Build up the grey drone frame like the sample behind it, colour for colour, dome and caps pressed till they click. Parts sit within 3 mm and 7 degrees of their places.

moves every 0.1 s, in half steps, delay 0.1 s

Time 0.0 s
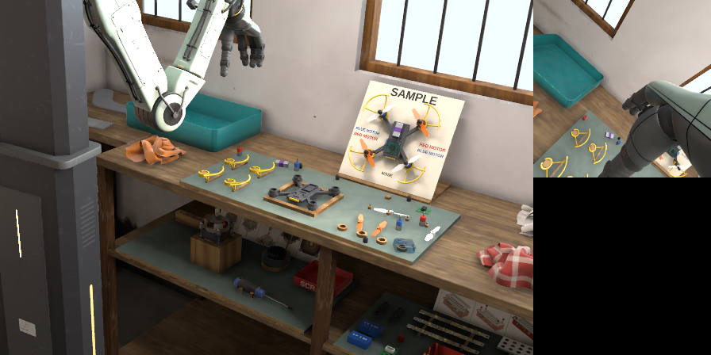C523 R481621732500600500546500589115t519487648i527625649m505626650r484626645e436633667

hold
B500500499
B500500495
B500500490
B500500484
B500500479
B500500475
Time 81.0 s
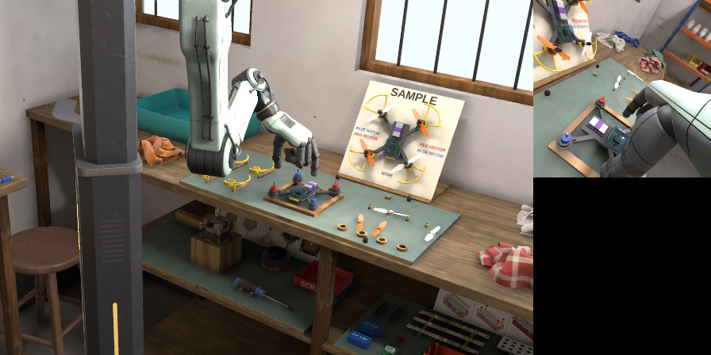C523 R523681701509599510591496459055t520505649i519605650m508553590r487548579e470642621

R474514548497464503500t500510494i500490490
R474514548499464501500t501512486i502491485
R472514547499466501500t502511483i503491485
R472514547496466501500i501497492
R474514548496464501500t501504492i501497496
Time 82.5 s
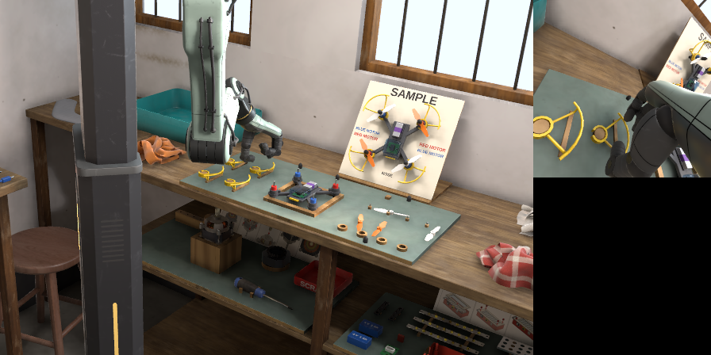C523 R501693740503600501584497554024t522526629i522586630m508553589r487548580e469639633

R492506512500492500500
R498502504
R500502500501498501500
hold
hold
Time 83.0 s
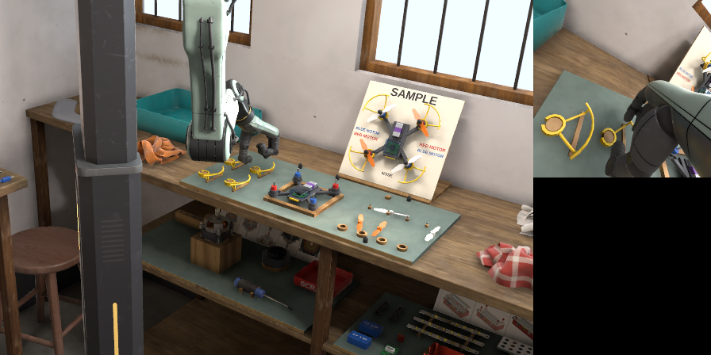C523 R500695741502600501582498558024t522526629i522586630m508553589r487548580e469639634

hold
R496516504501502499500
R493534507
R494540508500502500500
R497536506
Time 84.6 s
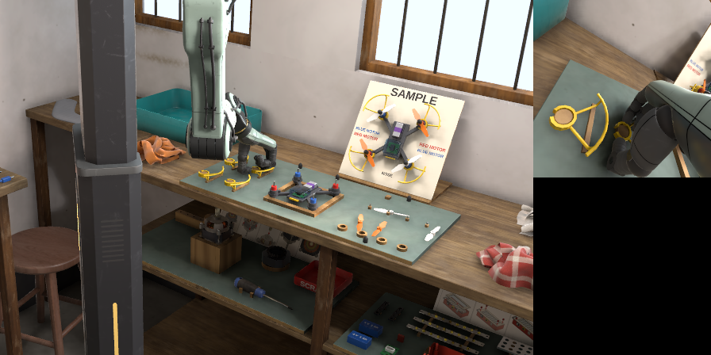C523 R498704743502600502582497557015t522532629i523580630m508553589r487548580e469639636

R500498500t500502498i500498498
R500480500t500504499i500496499m500500496r500500496
R501458499t500505499m500500496r500500496
R507438496500498500500i500496499m500500496
R516426488500494500500m500500496r500500497
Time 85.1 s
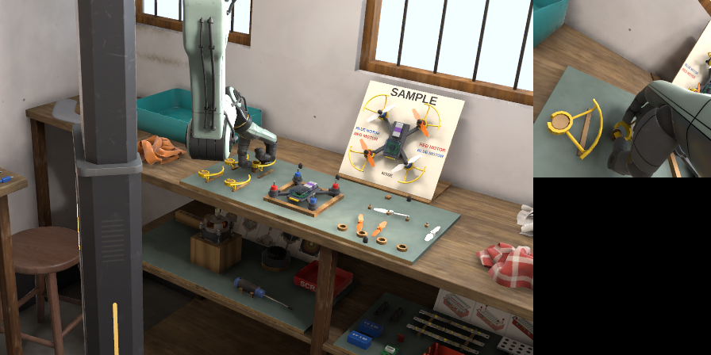C523 R499698742502600502582497557014t522533628i523579630m508553583r487548574e469639635

R537430472500484500500i501495499m500500496r500501497
R559442458499476499500r500501497
R575468446500470500500t501504499m500500497r500501497
R582490439499466501500m500501497r500501497
R585500436500464500500
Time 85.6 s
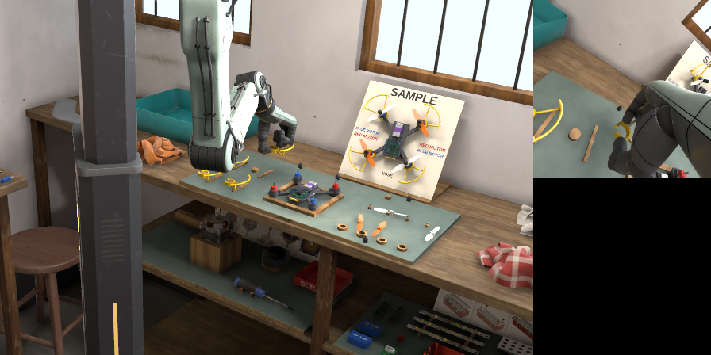C523 R513684732502600502569497573014t522533629i524579630m508553578r486549570e471641625

R585500436500466500500
R584500438500468500500t500505498r500502499
R582500439500468500500
R582502439499466499500
R584500440499466499500
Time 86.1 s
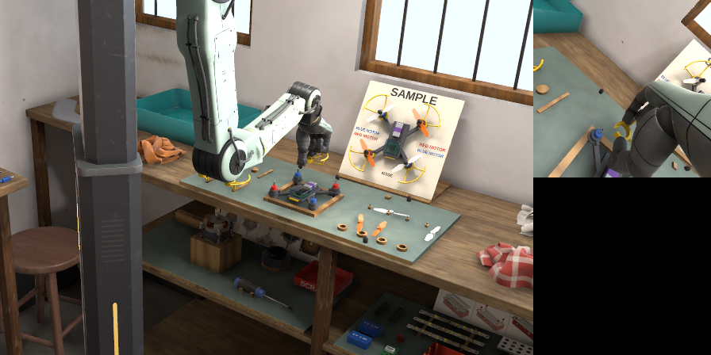C523 R536684715501600503541497591014t522533628i524579630m508554576r486552567e475642617

R576500444499468499500
R566500451499474499500
R546502467499482499500
R523506484499490501500
R507522493
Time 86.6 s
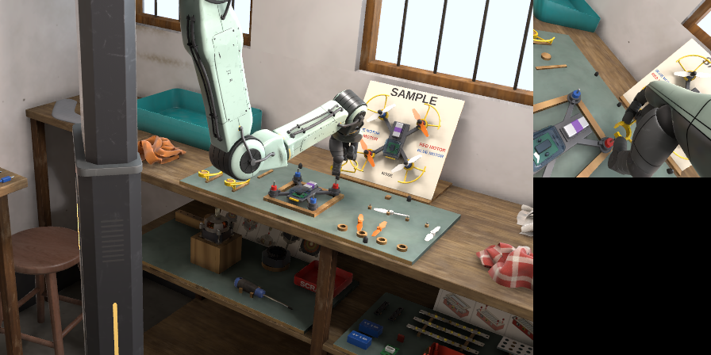C523 R554684702500600503517497598014t522533628i523579630m508554576r486552567e486641618

R501536499499500499500
R500540500
R500532500
R500518500
R500508500
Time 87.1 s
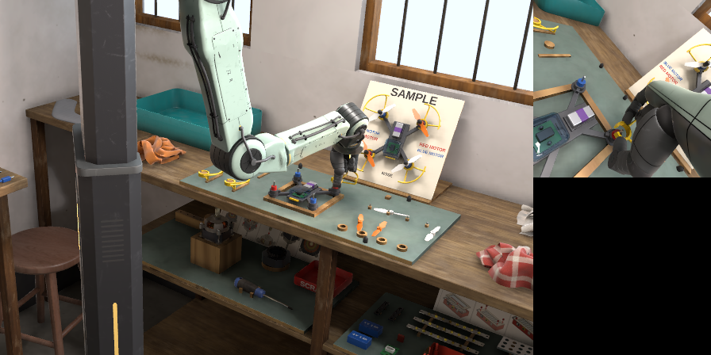C523 R554693702500600502517498598014t522533628i523579630m508554576r486552567e485641618

hold
hold
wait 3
R499502501
R497506500500502500500
R499510499501504499500
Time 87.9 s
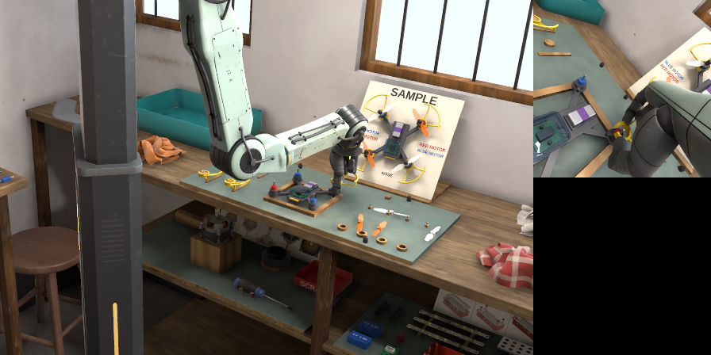C523 R554694702501600503518497598014t522533628i523579630m508554576r486552567e485641618

R499512499501504499500
R497512497501504499500
R499510499
R500508500
R501508501
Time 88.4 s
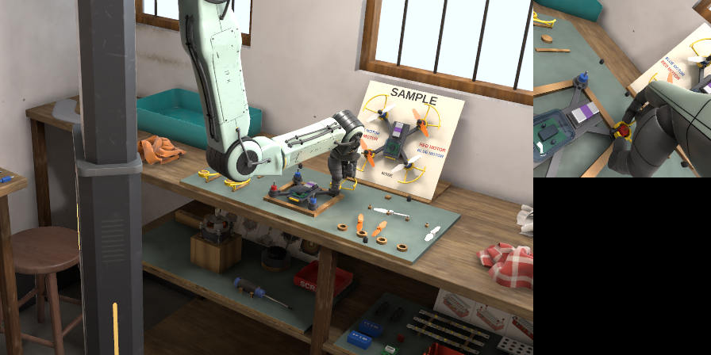C523 R554697702502600504521496598014t522533628i524579630m508554576r486552567e483641617

R500510500
R500512500t501504499
R500508500
R500504500
hold
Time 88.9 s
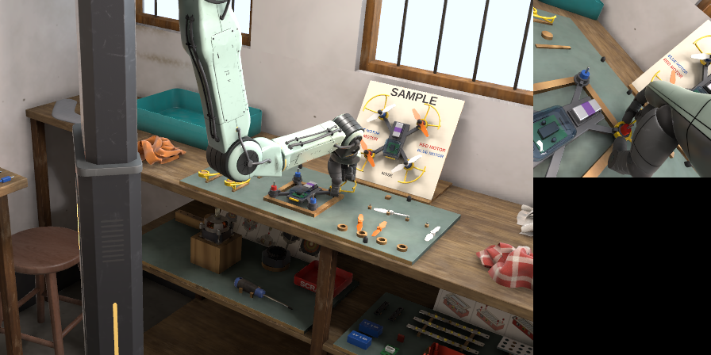C523 R554699702502600504521496598014t522533629i523579630m508554576r486552567e483641617

hold
R500498500t501503499i500497499
Rt500501500i500499500
Rt500499500i500501500
hold
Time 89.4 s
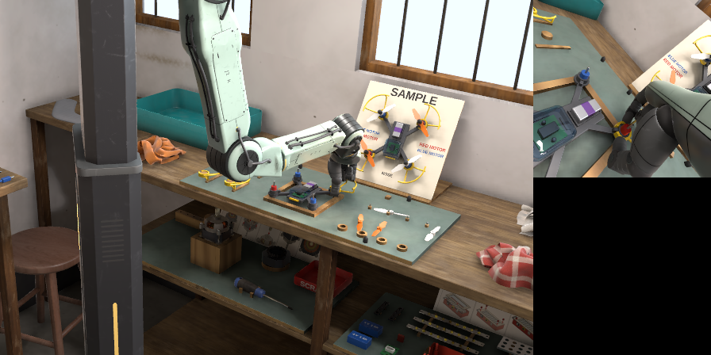C523 R554699702502600504521496598016t523532629i523581630m508554576r486552567e483641617

Rt500499500
R500496500t500499500i500501500
R499484499t500496500i500503499
R493470501500502500500t500493500i499506500m500499504r500499503
R470464506500508500500t500495500m500499508r500499506
R440466511500514500500m500498509r500499506
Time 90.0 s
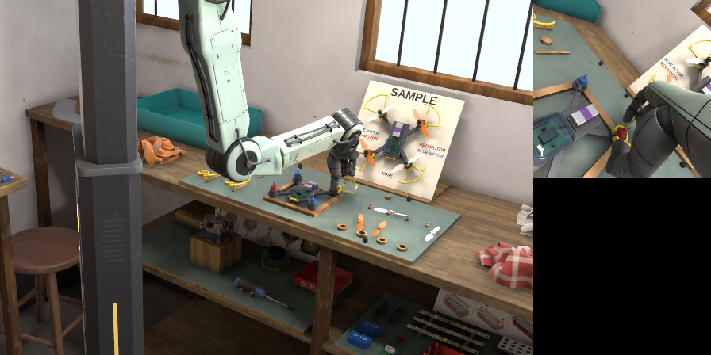C523 R553694702502600504522496597023t523527629i523585630m508553578r487551569e483642616

R411480518500520500500m500500507r500499507
R394492523499524501500m500500505r500499506
R391500523499524501500m500500504r500498505
R398500522501522501500
R404502519501522501500r500499502
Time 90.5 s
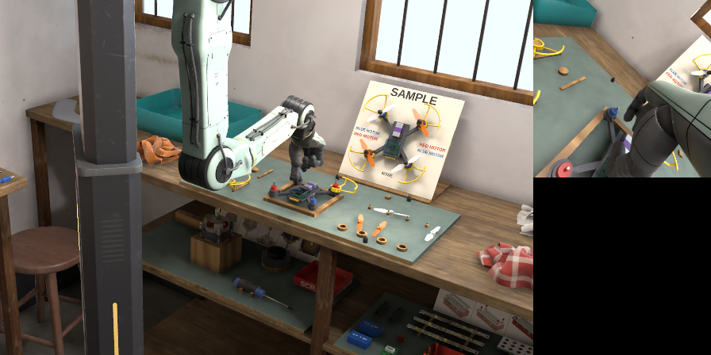C523 R524690708502600503544497590025t522526629i522587630m508552589r487549579e467644605

R406502518501520501500
R407500520500520503500
R410500520500520503500
R410500520500520503500
R408504518500520503500
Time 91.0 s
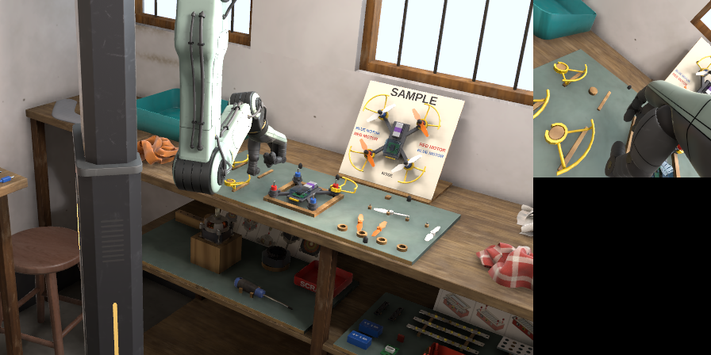C523 R498690713502600502561497579025t522526629i522587630m508552589r487548580e466644601

R411510518500520503500
R427514515500516503500
R457518509499510501500
R483516505
R496508501
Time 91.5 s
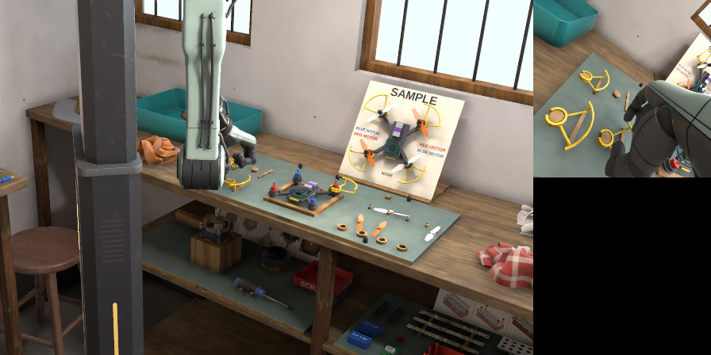C523 R482694716502600502571497571025t522526629i522587630m508552589r487548580e466644605

R500502500501500501500
hold
hold
hold
R494518503
R491536505
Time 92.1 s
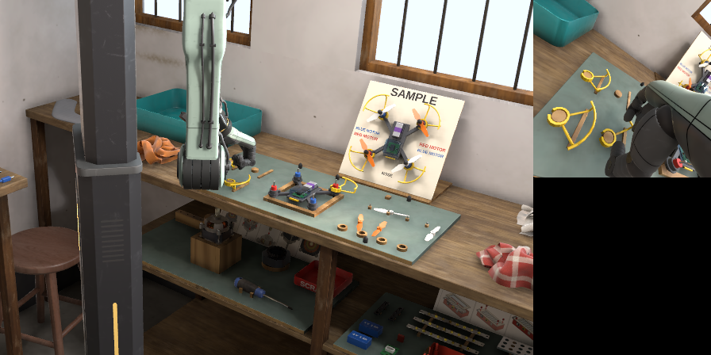C523 R482694716502600502571497571025t522526629i522587630m508552589r487548580e466644604

R493540504
R496536504
R499526501
R500514500
R500506500
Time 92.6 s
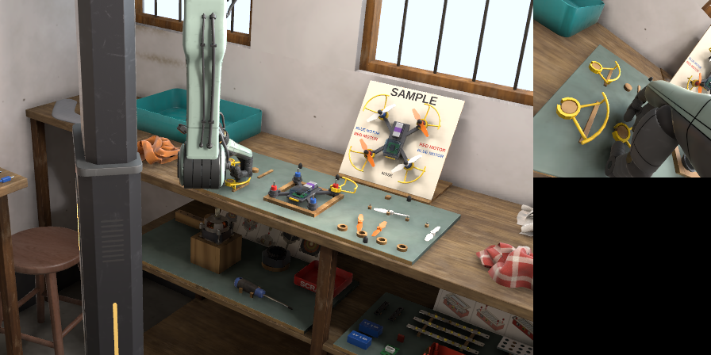C523 R480704717502600502571497571025t522526629i522587630m508552589r487548580e466644605

hold
hold
Rt500504500i500496500
Rt500507500i501493500
Rt500510500i501490500
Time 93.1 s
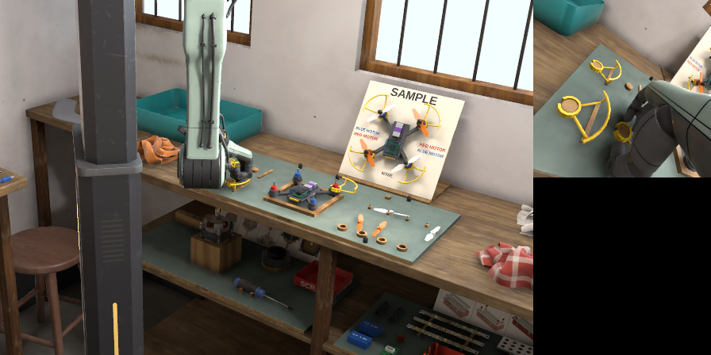C523 R480704717502600502571497571022t522527629i522585630m508552589r487548580e466644605

Rt500500499i500499500
Rt500501499i500499499m500500498r500500498
Rt500502498i500498498m500500496r500500496
R500490500t500504499i500496498
R500470500t501504499i501496499m500500496r500500496
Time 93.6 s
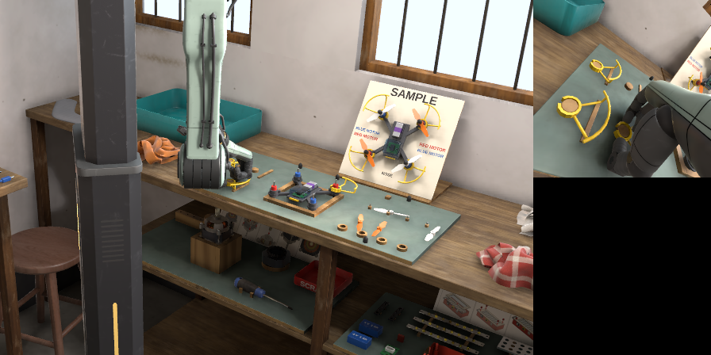C523 R480704717502600502571497571015t522532628i523580630m508552587r487548577e466644605

R503448497499502499500i501495499m500500496r500500497
R510430493499504499500t500504499m500500496r500500497
R526426481500510500500m500500496r500501497
R550434463499520501500t500504499m500500496r500501497
R568454450499528501500m500500496r500501497
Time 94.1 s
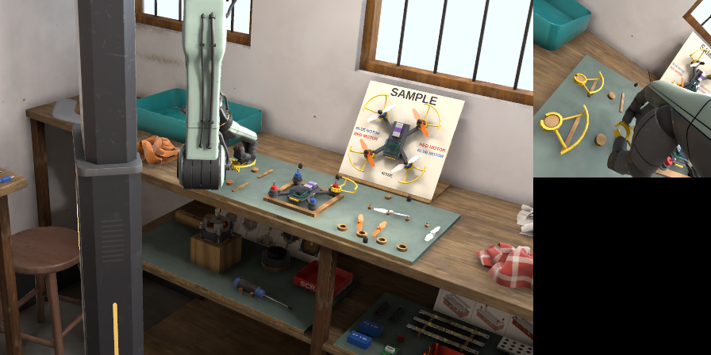C523 R486686713502600502576497564013t523533628i523579630m508552580r487549572e466644604

R578480440500532500500
R585496436499534499500m500501498r500501497
R587502435499534499500
R585500436499534499500
R584502435499534499500m500501499r500501499
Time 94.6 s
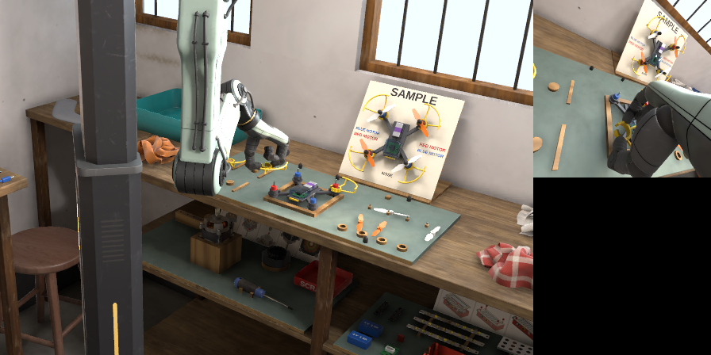C523 R509684696502600502592498538014t523533628i523579630m508553577r487550568e465643596

R585500436499536499500
R585500436499536499500
R581502440499532499500
R572502445499530499500
R556502457499524499500
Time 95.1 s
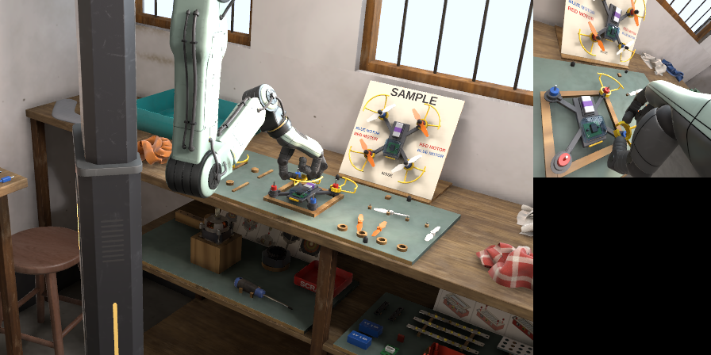C523 R531684679501600501600499508014t523533628i523579630m508554576r487551568e463643596

R534504475497514497500
R515514489
R504532496499502499500
R500542497
R500536500
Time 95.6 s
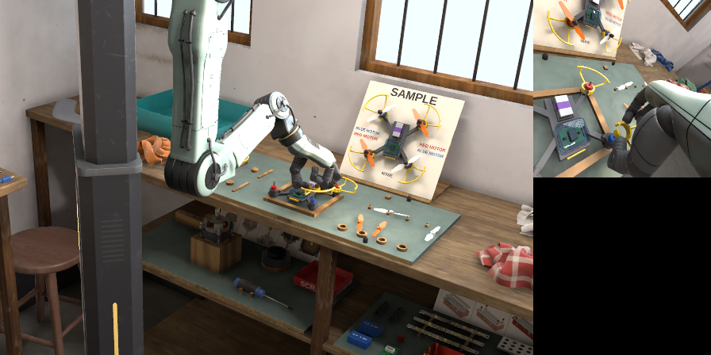C523 R536689676502600500600498501014t523533628i523579630m508554576r487551567e462643597

R500524500
R500512500
hold
hold
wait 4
R500504500
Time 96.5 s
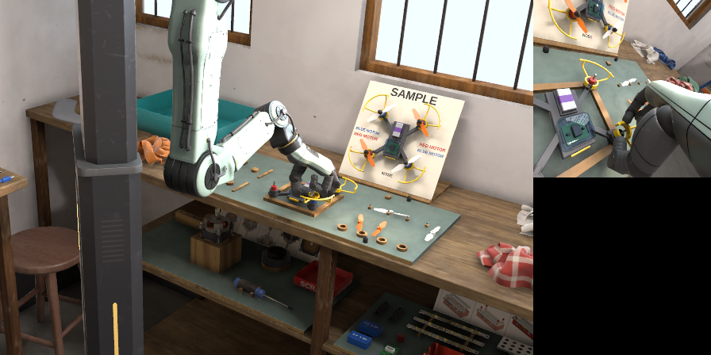C523 R536693676502600500600498501014t523533628i523579630m508554576r487551567e462643596

R500508500497498500500
R499510499494498500500
R497510500496498501500
R499510501496498501500
R500508500
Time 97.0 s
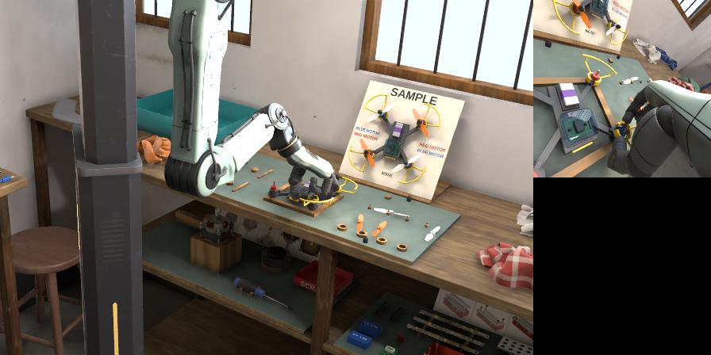C523 R535696676502600497600499503014t523533628i523579630m508554576r487551567e462643597

R500508500
R500510500
R500510500
R500512500
R500514500
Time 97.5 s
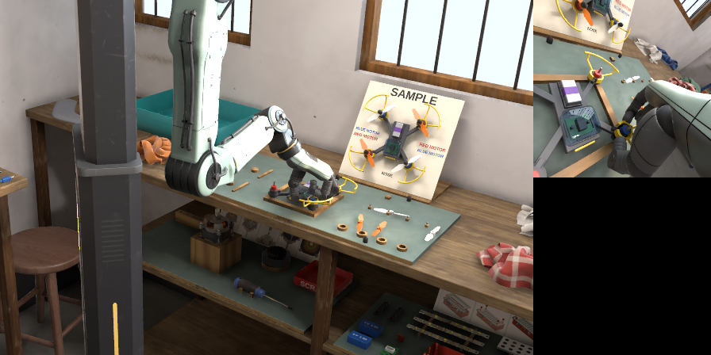C523 R535697676502600496600498503014t523533628i524579629m508554576r487551567e463643597

R501498499
hold
hold
hold
hold
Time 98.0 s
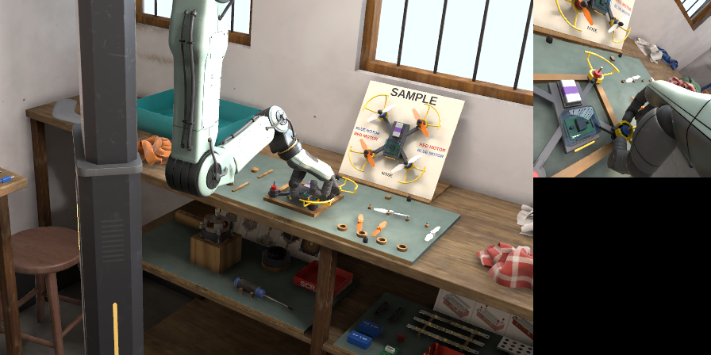C523 R536697676502600496600499503014t523534628i523579630m508554576r487551567e463643597

hold
R499502501
R498504504499498501500
R496502504
R494500500500500500500
R494500497
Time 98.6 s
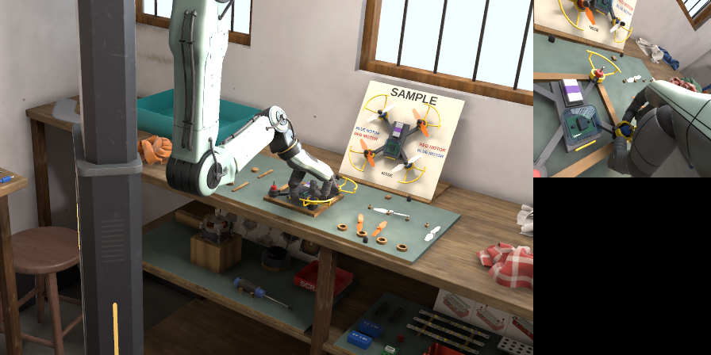C523 R535698676501600496600499504014t522534628i523579630m508554576r487551567e463643597

R496500496
R497500494
R500500494
R504500496
R506500500
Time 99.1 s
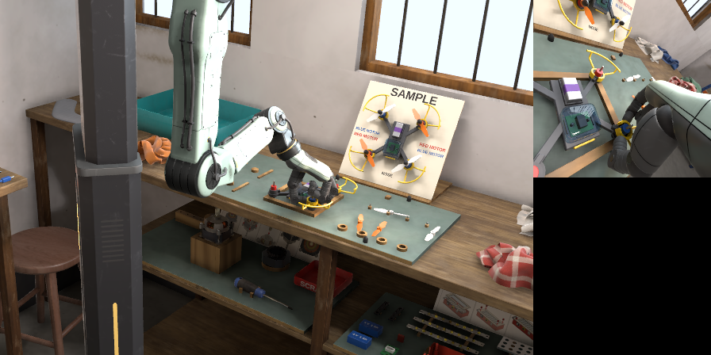C523 R535698675501600496600499504014t523534628i523580630m508554576r487551567e462643597

R504500504
R503500506
R499500501
R496500498
R496500498
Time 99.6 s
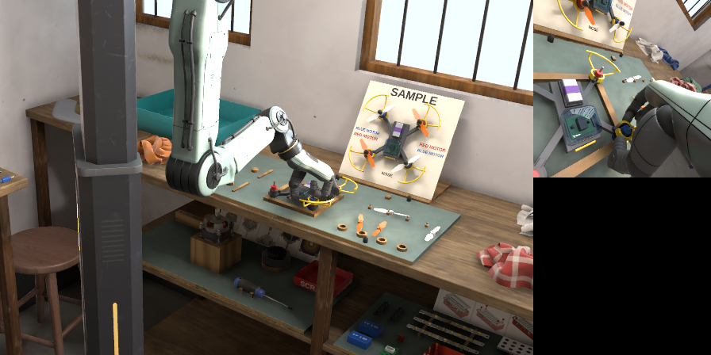C523 R535698676501600496600499504014t523534628i523579630m508554576r487551567e463643597

hold
hold
hold
R500504500
R501506499
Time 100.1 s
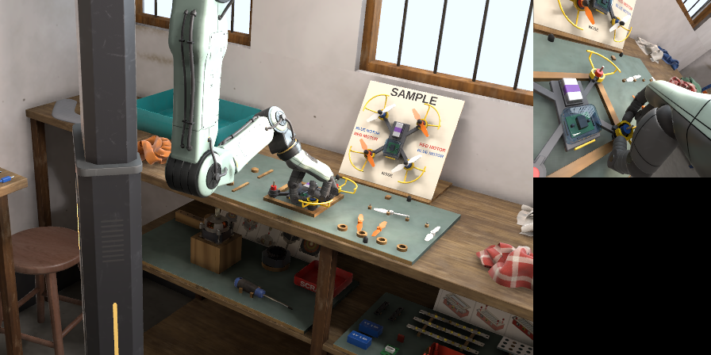C523 R535698676501600496600499504014t523534628i523579630m508554576r487551567e463643597

R503504500
hold
R500500500
hold
Ri500496499
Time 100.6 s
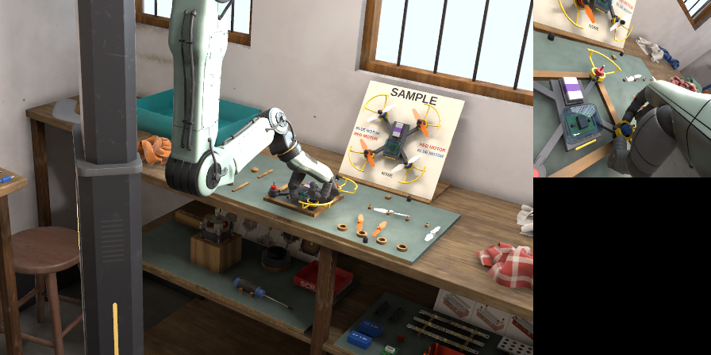C523 R535699676501600496600499504014t523534628i523579630m508554576r487551567e463643597

Rt500501500i500499500
R500498500t500499500i500501500
hold
Rt500499500
Rt500498500i500501500
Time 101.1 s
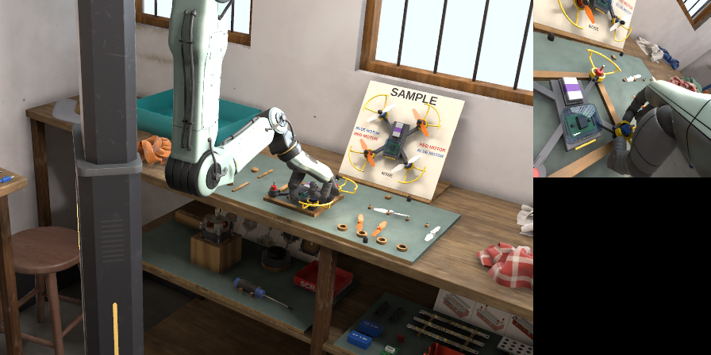C523 R535699676501600496600499504016t523533628i523581630m508554576r487551567e463643597

R500496500t500496501i500503500
R499484501t500493500i499506500m500499504r500499503
R495468507t500495500i499505500m500500507r500498507
R483456526500494500500m500500507r500498509
R468452548500490500500m500500507r500498508
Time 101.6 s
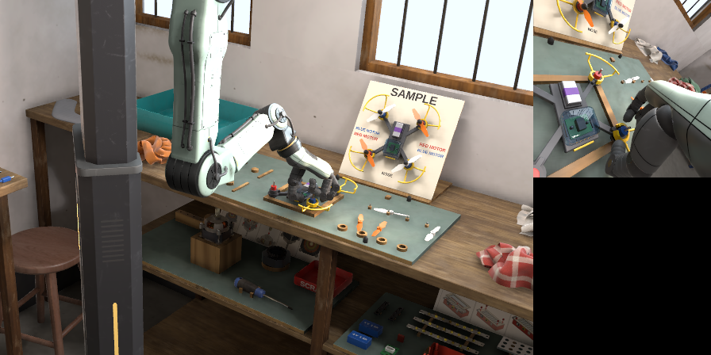C523 R534694677501600496600499504025t523526628i522586630m508553581r487550572e463643598

R453468570500486500500m500499506r500499505
R441488586501482501500m500499506r500500503
R434500594501480501500
R433500596501480501500t499500500r500500501
R433500596501480501500
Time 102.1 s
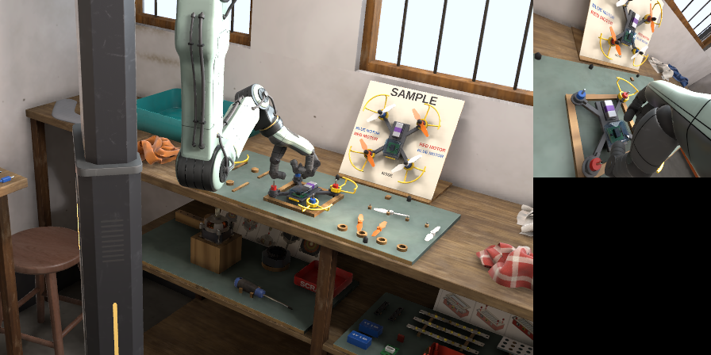C523 R519688699503600497598498520025t523526628i522587630m508552589r487549579e468644609

R433500596503480503500
R436502596504480502500
R434502597504478502500
R433500596503478503500
R433498596503480503500
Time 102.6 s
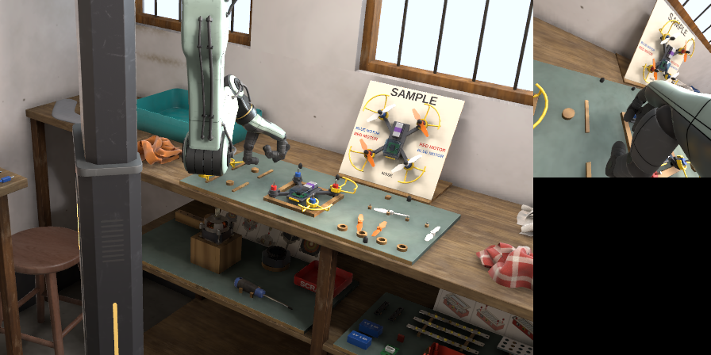C523 R501688725503600499592498539025t522526628i522587630m508552590r487548579e467641627

R434500594503480500500
R436502593503480500500
R441514586503482503500
R450524573503484503500
R468528545504490502500
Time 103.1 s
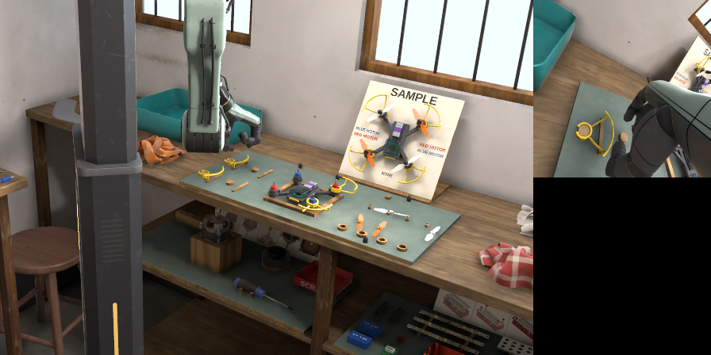C523 R485689748503600500585498553025t522526628i522587630m508552590r487548579e464636643

R485526522503494500500
R495516507501498501500
hold
hold
hold
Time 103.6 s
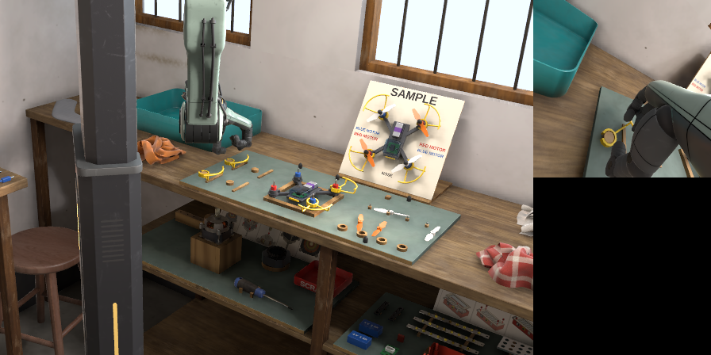C523 R480694755502600501582498557025t522526628i522587630m508552590r487548579e463634648

R500502500
hold
hold
hold
R497516503t500501500i500499500
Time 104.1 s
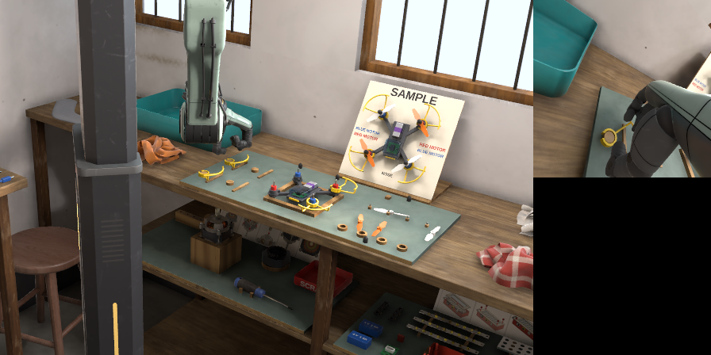C523 R480695755502600501582498557025t522526628i522587630m508552590r487548579e463634648

R493534507501500499500t500503500i500497499m500500498r500500499
R494540505t500501500i500499500m499500500r500500501
R496536504t500503499i500497499m500500499r500500499
R499524501t500500501i500500501m500500501r500500501
R500514500
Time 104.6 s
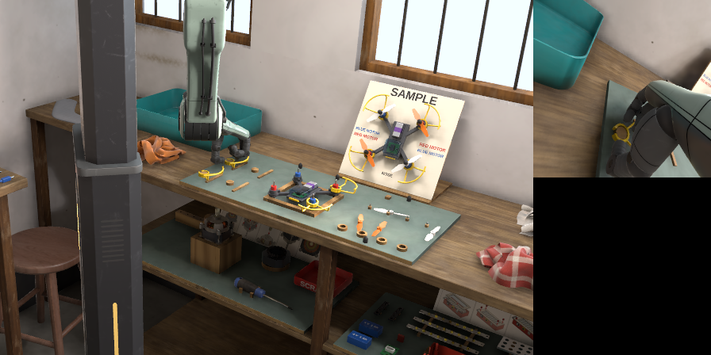C523 R479703757502600502582497557021t522528628i523584630m508552589r487548579e462633650

Rt500499501
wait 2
Rt500503500i500496500
Rt500505500i500495500
Ri501495500
Ri501495500
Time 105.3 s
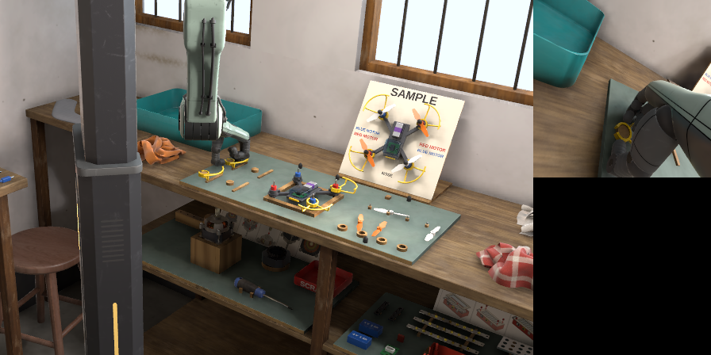C523 R479704756502600502582497557017t522531629i523581631m508552589r487548580e462633650

Rt500497500i500498500
Rt500499499i500498499r500500499
Rt501502498i501496498m500500497r500500497
Ri501495498m500500496r500500496
R500490500t501505499i501495498
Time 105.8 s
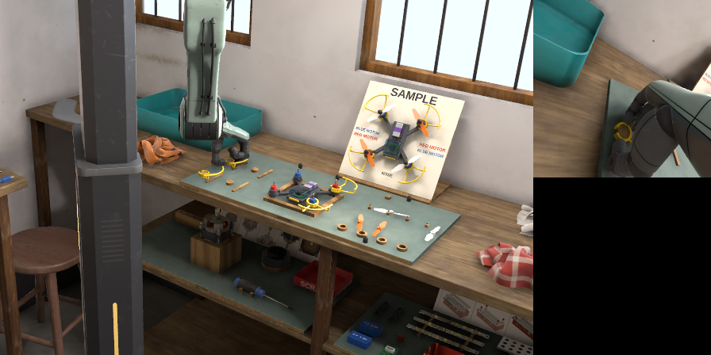C523 R479704756502600502582497557015t522531628i523579630m508553588r487548578e462633650

R500470500i500495498m500500496r500500496
R504446496500494500500t500504499m500500496
R512428489500484500500i501495499m500500496r500500497
R522424483500470500500m500500496r500501497
R532430476499458499500
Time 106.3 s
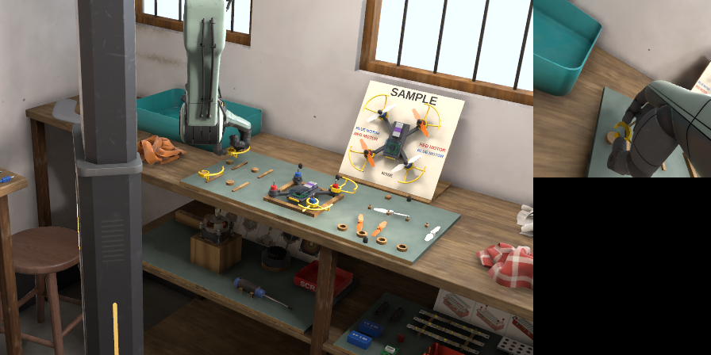C523 R480691755502600502576497564014t523533628i523578630m508553582r487548573e465636643

R538442474499450501500i501494498m500500496r500501497
R540464472499448501500
R540482472500448500500m500501497r500501497
R537492472500448500500
R538496474500450500500
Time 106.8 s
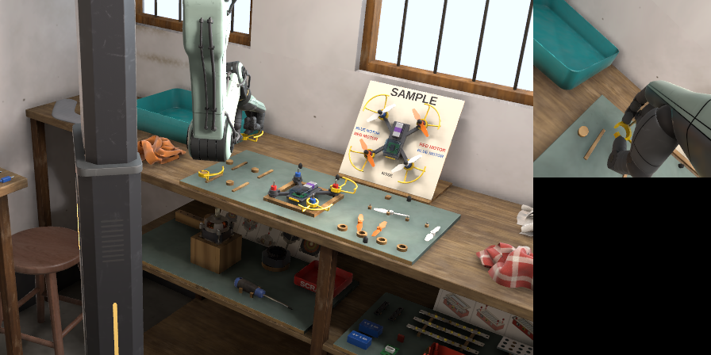C523 R491680748502600503538497593014t523533628i524579631m508553577r487550569e471640632

R538500474500452500500r500502499
R537500475500450500500
R538500474499448501500
R538500474499448501500
R540500472499446501500
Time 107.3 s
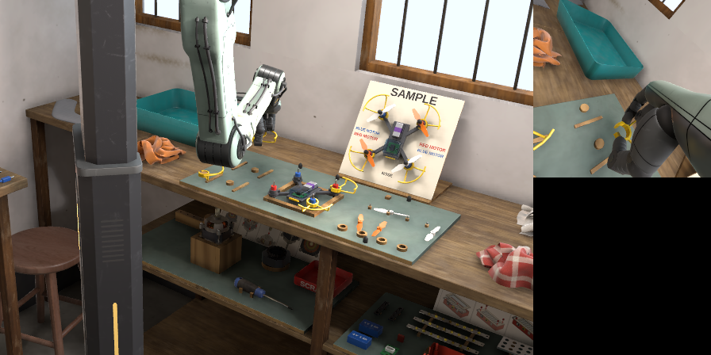C523 R500680741501600503495497600014t523533628i524579631m508554576r487552567e476640630

R543502470499444501500
R546500467499440501500
R548500464499436501500
R551500464497432500500
R551500464497430500500
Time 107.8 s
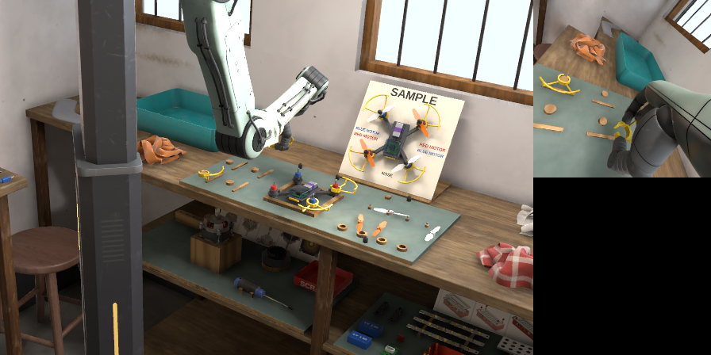C523 R513680731498600503437497577014t523533628i524579631m508554576r487552567e491634640

R551500464497430500500
R548500464497432500500
R544502468497440500500
R534510475497452500500
R522524483496468498500
